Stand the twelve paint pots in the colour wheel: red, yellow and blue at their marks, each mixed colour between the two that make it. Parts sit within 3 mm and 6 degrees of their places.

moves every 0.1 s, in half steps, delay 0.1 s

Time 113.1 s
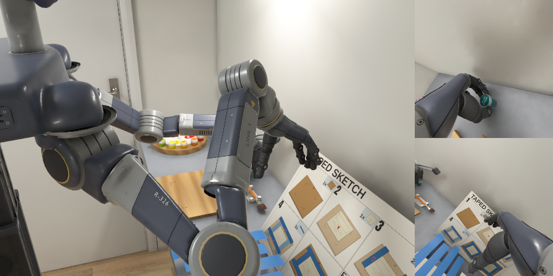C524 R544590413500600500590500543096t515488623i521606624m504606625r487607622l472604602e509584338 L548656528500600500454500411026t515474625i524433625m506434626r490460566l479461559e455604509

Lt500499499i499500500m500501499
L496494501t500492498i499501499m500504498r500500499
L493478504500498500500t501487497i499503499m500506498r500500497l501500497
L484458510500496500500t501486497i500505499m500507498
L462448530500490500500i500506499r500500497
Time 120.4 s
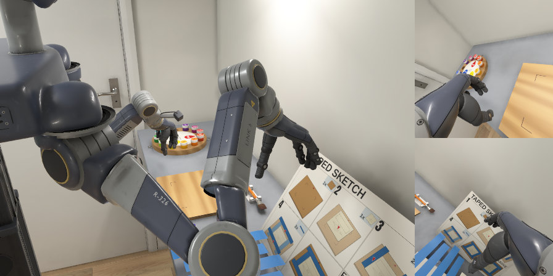C524 R544589413500600500590500543096t515488623i521606624m504606625r487607622l472604602e509584338 L468636530500600501465501406043t515482624i524425626m507424625r490460566l479461559e398633497

L525500399498538500500e503510460
L525502397500538500500e501510463
L525502397500536498500
L523504400498536499500
L523504400498536500500e506502490
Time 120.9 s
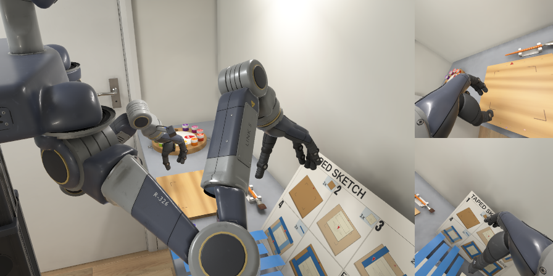C524 R544590413500600500590500543096t515488623i521606624m504606625r487607622l472604602e509584338 L475636503500600500435501424043t515482624i524425626m507424625r490460566l479461559e399636485

L525506397500536500500e511498512
L525508399500538500500e519498520
L523508400498538500500e529496528
L523508400498536500500e540494538
L525512397498536499500e550490535
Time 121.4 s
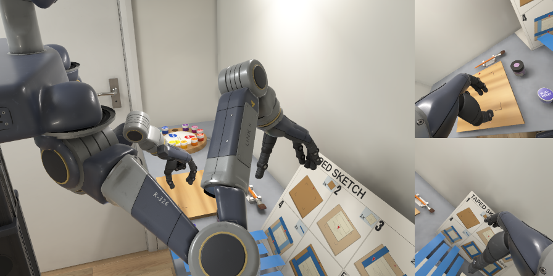C524 R544589413500600500590500543096t515488623i521606624m504606625r487607622l472604602e509584338 L483639472500600501411500454043t515482624i524425626m507424625r490460566l479461559e405636489

L525516397498538499500e555490530
L524520402498536500500
L522524410498532500500
L517528432500524498500
L509528461500516498500
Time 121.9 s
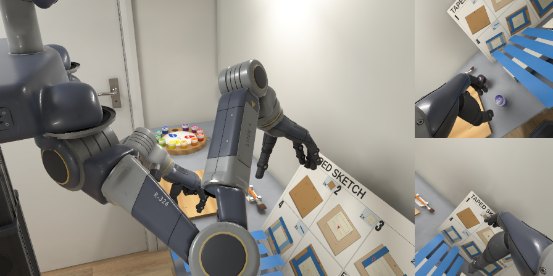C524 R544590412500600500590500543096t515488623i521606624m504606625r487607622l472604602e509584338 L489644449499600500402499481043t515482624i524425626m507424625r490460566l479461559e418633494

L502516483
hold
hold
L499500502
L498502500
